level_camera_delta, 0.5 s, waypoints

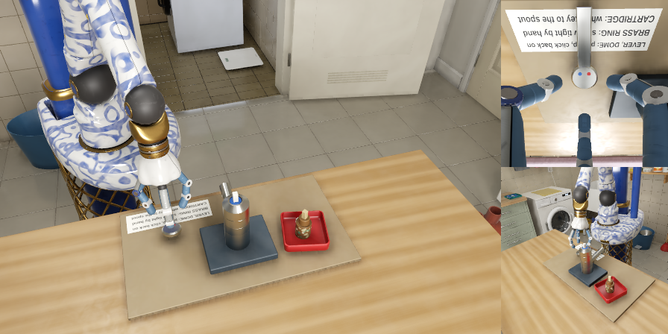R -188 694 634, 6 98 -17, 97 -10 -24, 61, tips 0 -39 146, 34 19 147, -34 19 147. Camera 781, -1 67 75, 100 1 0

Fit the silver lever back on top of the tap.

R501548495499500500499t500500500i500500500m500500500
